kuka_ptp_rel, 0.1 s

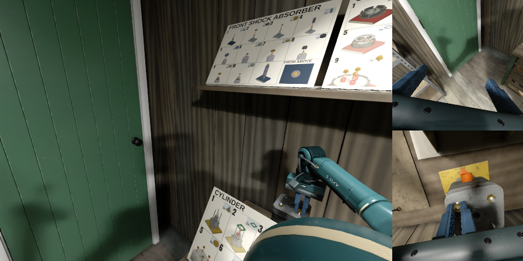R joints -53 57 73 81 -112 102 -129, 137 -710 241, 0 0 -100, 100 -5 0, 12. L joints 29 61 13 131 -92 83 -21, 418 265 499, 68 -51 -53, -73 -55 -41, 110. Torso joints 480. Base. Head -50 17. Camera 89 -71 694, 62 -73 -29, -76 -64 0

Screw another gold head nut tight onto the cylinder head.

R: PTP_REL {A1 0.05, A2 -0.07, A3 -0.27, A4 -0.03, A5 -0.01, A6 -0.25, A7 0.01}
R: GRIP(0.0)
